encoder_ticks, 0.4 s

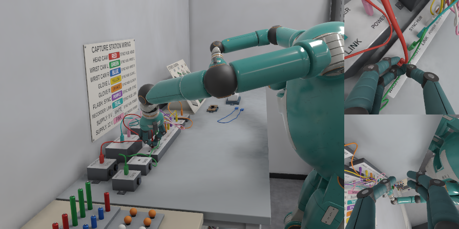R joints 67 91 -64 92 -33 77 16, 413 -308 1004, -12 74 -67, -97 7 25, 23, tips 0 -21 145, 12 19 147, -12 19 147. L joints 79 48 -75 66 -70 56 -117, 601 127 856, 12 -49 -86, -81 -56 20, 0, tips 0 6 143, 12 -11 146, -12 3 141. Torso joints 474. Base. Camera 201 1360 1275, 25 -94 -24, -97 -25 -3
2812,3083,1314,3091,1669,2922,2229,23,0,-21,145,12,19,147,-12,19,147,2952,2589,1200,2800,1247,2682,713,0,0,6,143,12,-11,146,-12,3,141,474,0,0,2048

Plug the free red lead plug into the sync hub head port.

2816,3083,1316,3088,1668,2924,2231,23,0,-20,145,12,19,147,-12,20,147,2944,2578,1196,2784,1243,2680,704,0,0,-24,123,12,19,131,-12,16,133,473,0,0,2048
